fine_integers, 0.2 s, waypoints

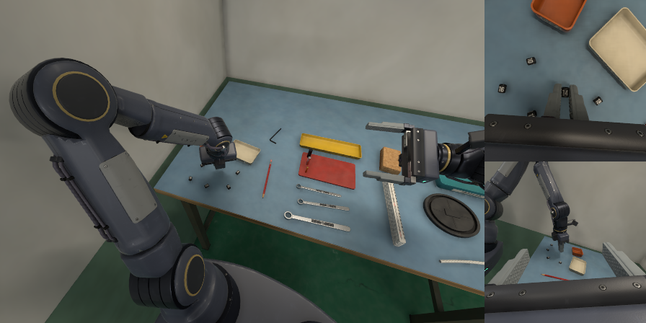R 467 -94 280, -18 98 -7, 91 20 38, 110. L 428 310 50, 25 19 -95, 61 -79 0, 11. Camera 41 33 637, 57 27 -77, 43 -90 0
46713,-9403,27964,-8746,-15996,-13178,11000,42849,30951,4985,-28452,-9621,-4578,1106

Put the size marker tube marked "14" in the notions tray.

46771,-9455,27914,-8747,-16002,-13184,11000,46421,30434,6985,-28948,-8374,-4794,0
